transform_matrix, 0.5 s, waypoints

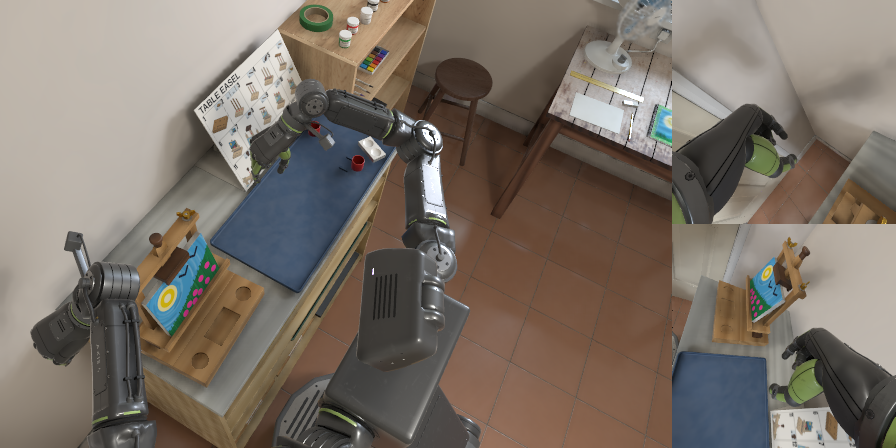R 475 -264 308, 6 -1 -100, 47 88 2, 29, tips 15 17 124, 15 77 126, 6 44 74, -10 41 66, -22 39 59. L 536 276 379, 19 -9 -98, -42 -91 0, 15, tips 15 -26 125, 15 -68 126, 6 -44 74, -10 -41 66, -21 -39 60. Base. Camera 49 358 1276, 19 -51 -84, -87 -49 10
right matrix: -0.880 0.471 0.058 0.475 0.472 0.882 -0.006 -0.264 -0.054 0.022 -0.998 0.308; gripper: 0.029; thumb: 0.015 0.017 0.124; index: 0.015 0.077 0.126; middle: 0.006 0.044 0.074; ring: -0.010 0.041 0.066; little: -0.022 0.039 0.059
left matrix: 0.884 -0.425 0.194 0.536 -0.416 -0.905 -0.087 0.276 0.213 -0.004 -0.977 0.379; gripper: 0.015; thumb: 0.015 -0.026 0.125; index: 0.015 -0.068 0.126; middle: 0.006 -0.044 0.074; ring: -0.010 -0.041 0.066; little: -0.021 -0.039 0.060
base: 0.000 0.000 0.000

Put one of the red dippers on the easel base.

right matrix: -0.875 0.478 0.081 0.435 0.479 0.878 -0.013 -0.432 -0.077 0.027 -0.997 0.223; index: 0.014 0.077 0.126; middle: 0.006 0.043 0.074; ring: -0.010 0.040 0.065; little: -0.022 0.040 0.059
left matrix: 0.884 -0.425 0.195 0.536 -0.416 -0.905 -0.086 0.276 0.213 -0.004 -0.977 0.379
